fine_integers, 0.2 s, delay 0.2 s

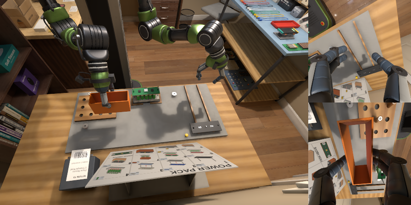R 561 79 208, 0 -1 -100, -100 0 0, 50, tips 0 -34 145, 12 33 146, -12 33 147. L 452 559 163, 0 0 -100, 51 86 0, 59, tips 0 39 145, 12 -38 147, -12 -38 147. Base. Camera 908 209 688, -54 9 -84, 12 99 3
56104,7863,20822,22202,-22188,70,5023,0,-3419,14501,1152,3317,14638,-1152,3309,14656,45162,55886,16326,-8273,-30274,-7,5937,0,3868,14538,1151,-3794,14678,-1152,-3765,14656,0,0,0

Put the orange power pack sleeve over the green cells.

49155,17786,20827,22185,-22165,-8,3537,0,-2059,14263,1152,2237,14435,-1152,2205,14456,45154,55898,16317,-8273,-30276,-6,5977,0,3893,14540,1152,-3827,14681,-1151,-3761,14658,4,11,0
